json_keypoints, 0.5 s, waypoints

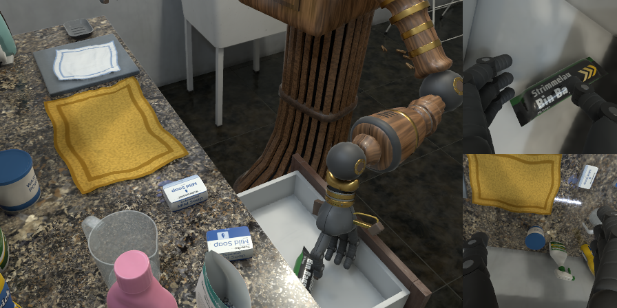R 666 30 1300, 0 0 -100, 0 100 0, 126, tips 0 -75 145, 23 74 147, 0 74 147, -23 74 147. L 506 536 792, 34 25 -91, 93 5 36, 64, tips 0 41 145, 23 -41 147, 0 -41 147, -23 -40 146. Camera 1036 821 1625, -49 -55 -67, -74 67 0
{"right": {"points": [665.8, 30.2, 1420.4, 665.6, -42.9, 1300.4, 665.7, 103.2, 1300.4], "thumb": [0.0, -75.3, 145.1], "index": [23.0, 73.6, 146.7], "middle": [0.0, 73.6, 146.7], "ring": [-23.0, 73.6, 146.7]}, "left": {"points": [465.5, 506.1, 900.8, 545.4, 537.9, 807.2, 467.2, 533.9, 776.8], "thumb": [0.0, 41.2, 144.6], "index": [23.0, -40.6, 146.7], "middle": [0.0, -40.5, 146.7], "ring": [-23.0, -39.6, 146.4]}}

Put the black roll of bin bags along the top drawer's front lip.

{"right": {"points": [665.8, 30.0, 1420.4, 665.6, -43.1, 1300.4, 665.7, 103.0, 1300.4]}, "left": {"points": [491.3, 506.7, 917.9, 558.1, 497.5, 810.2, 486.7, 538.9, 795.0], "thumb": [0.0, 41.2, 144.2], "middle": [0.0, -40.2, 146.7], "ring": [-23.0, -39.7, 146.3]}}
